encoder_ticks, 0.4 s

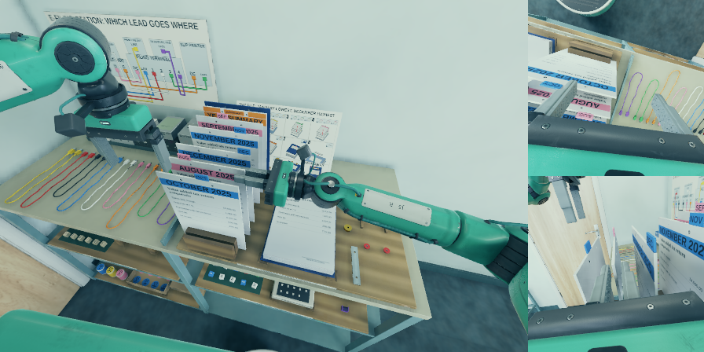R joints 63 30 -81 111 -48 8 -65, 507 130 301, 9 100 0, 100 -9 0, 15. L joints 115 69 -94 124 109 -101 57, 435 324 379, 0 0 -100, 0 100 0, 110. Torso joints 705. Base. Camera 136 14 679, 70 11 -70, 16 -99 0
2765,2394,1131,3308,1503,2138,1304,15,3355,2833,983,3464,3283,900,2696,110,705,0,0,2048

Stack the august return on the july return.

2768,2395,1129,3309,1503,2138,1306,0,3355,2834,983,3464,3283,900,2696,110,705,0,0,2048
